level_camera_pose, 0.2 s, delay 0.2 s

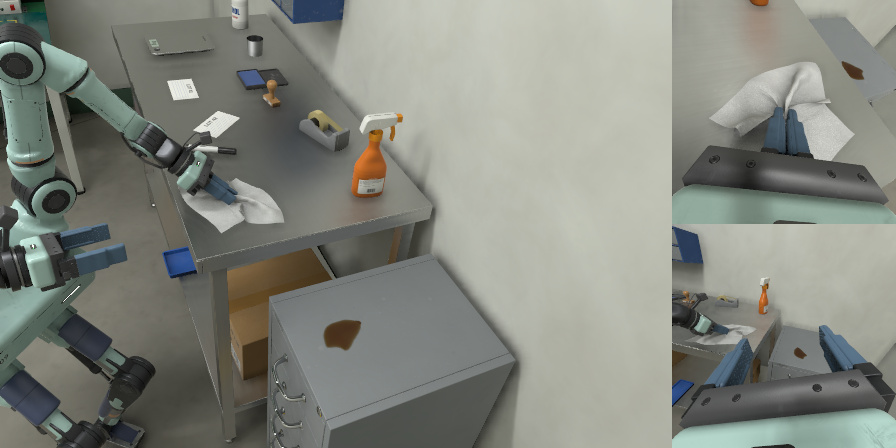R -315 651 669, 83 7 55, 54 -32 -78, 94. L -181 844 1052, 79 61 -5, -7 0 -100, 6. Camera 1714, 6 65 76, 100 -9 0
R421663417583507555554468422094 L455711513579561495493500400006

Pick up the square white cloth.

L456705512578562496495500400005
